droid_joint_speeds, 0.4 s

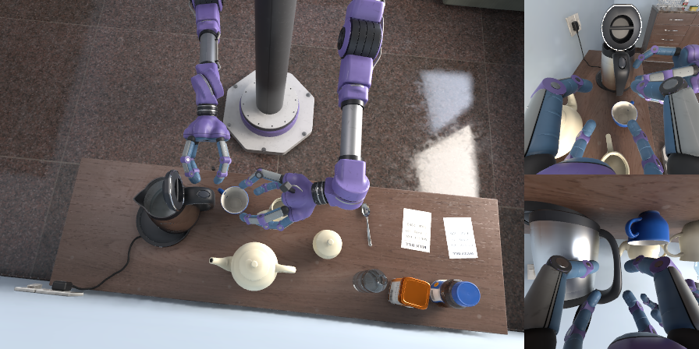R joints -11 -3 117 0 -40 -30, 646 -270 145, 95 -9 -30, 27 71 65, 70, tips 0 -45 179, 45 0 179, 0 45 179, -44 0 179. L joints 59 -13 28 87 -98 77, 747 -141 195, -4 -89 -45, -72 -28 63, 100, tips 0 60 179, 60 0 179, 0 -60 179, -60 0 179. Camera 978 -147 1232, -29 3 -96, 9 100 1

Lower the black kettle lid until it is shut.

[0.06, 0.59, 0.49, 0.74, -0.98, -0.03, 0.64, 0.000, 0.000, 0.000, 0.000, 0.000, 0.000, 0.000, 0.000, 0.000, 0.000, 0.000, 0.000, 0.01, -0.05, -0.12, 0.03, 0.07, -0.10, 0.48, 0.000, 0.000, 0.000, 0.000, 0.000, 0.000, 0.000, 0.000, 0.000, 0.000, 0.000, 0.000]
